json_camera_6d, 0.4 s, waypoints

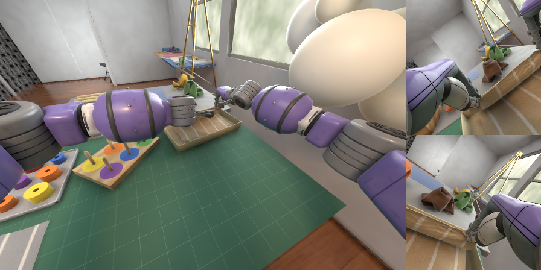R 70 -140 642, -16 40 90, -27 -90 35, 0, tips 15 40 125, 22 48 125, 4 50 126, -12 46 122. L -93 -78 559, -15 40 90, 25 90 -36, 0, tips 13 -39 125, 22 -50 125, 7 -49 125, -12 -47 122. Base. Head 0 37. Camera 361, 0 -80 -60
{"right": {"position": [0.070, -0.140, 0.642], "rotation": [-0.951, 0.188, -0.246, -0.268, -0.898, 0.349], "gripper": 0.000, "thumb": [0.015, 0.040, 0.125], "index": [0.022, 0.048, 0.125], "middle": [0.004, 0.050, 0.126], "ring": [-0.012, 0.046, 0.122]}, "left": {"position": [-0.093, -0.078, 0.559], "rotation": [0.956, -0.177, 0.234, 0.254, 0.899, -0.357], "gripper": 0.000, "thumb": [0.013, -0.039, 0.125], "index": [0.022, -0.050, 0.125], "middle": [0.007, -0.049, 0.125], "ring": [-0.012, -0.047, 0.122]}, "base": [0.000, 0.000, 0.000], "head": [0.000, 0.649]}

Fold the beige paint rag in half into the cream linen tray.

{"right": {"position": [0.083, -0.122, 0.626], "rotation": [-0.946, 0.193, -0.260, -0.292, -0.856, 0.427], "gripper": 0.000, "thumb": [0.020, 0.078, 0.104], "index": [0.018, 0.026, 0.113], "middle": [0.006, 0.036, 0.118], "ring": [-0.012, 0.046, 0.122]}, "left": {"position": [-0.080, -0.061, 0.544], "rotation": [0.949, -0.191, 0.253, 0.287, 0.854, -0.433], "gripper": 0.000, "thumb": [0.020, -0.079, 0.105], "index": [0.018, -0.026, 0.114], "middle": [0.005, -0.040, 0.120], "ring": [-0.012, -0.048, 0.122]}, "base": [0.000, 0.000, 0.000], "head": [0.002, 0.649]}
